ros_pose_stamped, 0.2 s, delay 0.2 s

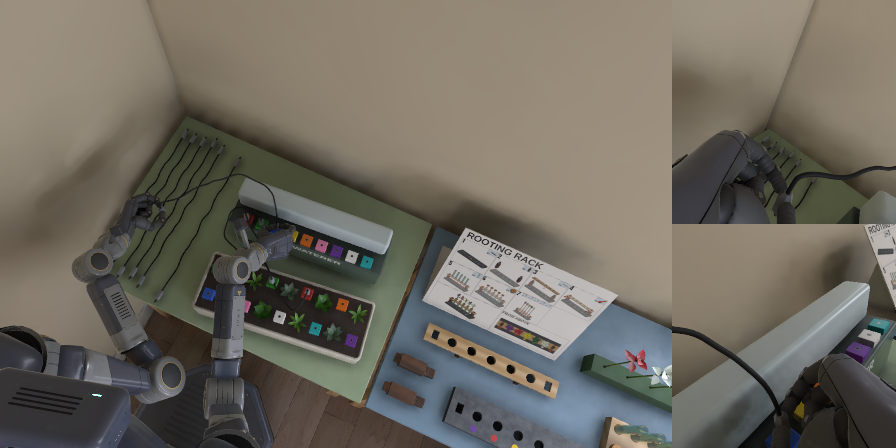R 631 -23 153, 60 35 -72, 50 -87 0, 2, tips 18 34 107, 19 57 109, 7 45 63, -10 43 56, -22 42 51. L 519 240 242, 64 -54 -55, -64 -77 0, 2, tips 17 -34 107, 18 -57 109, 6 -45 62, -10 -43 55, -22 -42 51. Base. Camera 200 -272 1477, 36 7 -93, 40 -91 8
right_pose: {position: {x: 0.6313, y: -0.0227, z: 0.1527}, orientation: {x: -0.895, y: -0.241, z: -0.364, w: 0.096}}
right_gripper: {position: 0.0022}
right_thumb: {thumb_x: 0.0180, thumb_y: 0.0337, thumb_z: 0.1065}
right_index: {index_x: 0.0187, index_y: 0.0570, index_z: 0.1086}
right_middle: {middle_x: 0.0066, middle_y: 0.0447, middle_z: 0.0631}
right_ring: {ring_x: -0.0103, ring_y: 0.0432, ring_z: 0.0559}
right_little: {little_x: -0.0220, little_y: 0.0420, little_z: 0.0511}
left_pose: {position: {x: 0.5191, y: 0.2402, z: 0.2416}, orientation: {x: 0.827, y: -0.302, z: 0.446, w: 0.162}}
left_gripper: {position: 0.0023}
left_thumb: {thumb_x: 0.0168, thumb_y: -0.0337, thumb_z: 0.1073}
left_index: {index_x: 0.0183, index_y: -0.0571, index_z: 0.1086}
left_middle: {middle_x: 0.0063, middle_y: -0.0447, middle_z: 0.0624}
left_ring: {ring_x: -0.0104, ring_y: -0.0433, ring_z: 0.0554}
left_little: {little_x: -0.0220, little_y: -0.0418, little_z: 0.0507}
base: {forward: 0.0000, left: 0.0000, turn_left: 0.000}

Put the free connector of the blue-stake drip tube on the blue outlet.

right_pose: {position: {x: 0.6356, y: -0.0208, z: 0.1403}, orientation: {x: -0.893, y: -0.241, z: -0.367, w: 0.096}}
right_gripper: {position: 0.0000}
right_thumb: {thumb_x: 0.0199, thumb_y: 0.0508, thumb_z: 0.0964}
right_index: {index_x: 0.0225, index_y: 0.0386, index_z: 0.0951}
right_middle: {middle_x: 0.0066, middle_y: 0.0448, middle_z: 0.0631}
right_ring: {ring_x: -0.0107, ring_y: 0.0427, ring_z: 0.0555}
right_little: {little_x: -0.0214, little_y: 0.0412, little_z: 0.0517}
left_pose: {position: {x: 0.5190, y: 0.2402, z: 0.2418}, orientation: {x: 0.826, y: -0.302, z: 0.447, w: 0.161}}
left_gripper: {position: 0.0000}
left_thumb: {thumb_x: 0.0177, thumb_y: -0.0440, thumb_z: 0.1021}
left_index: {index_x: 0.0201, index_y: -0.0470, index_z: 0.1028}
left_middle: {middle_x: 0.0063, middle_y: -0.0445, middle_z: 0.0630}
left_ring: {ring_x: -0.0107, ring_y: -0.0436, ring_z: 0.0552}
left_little: {little_x: -0.0216, little_y: -0.0417, little_z: 0.0507}
base: {forward: -0.0001, left: 0.0000, turn_left: 0.000}
